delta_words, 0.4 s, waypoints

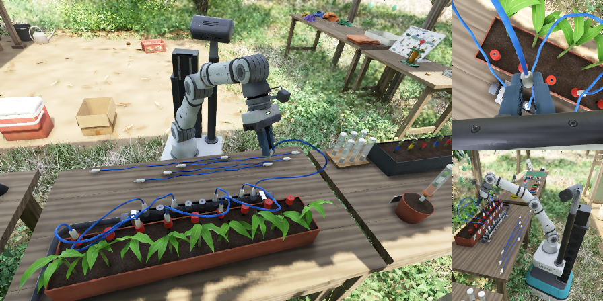R 146 414 505, 29 86 -42, -72 -10 -69, 12. Base. Camera 726, 4 64 77, 100 -6 0

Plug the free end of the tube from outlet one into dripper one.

R right 18 down 86 near 20 tipnear 8 cw 4 tipright 12 close 12 B500500500
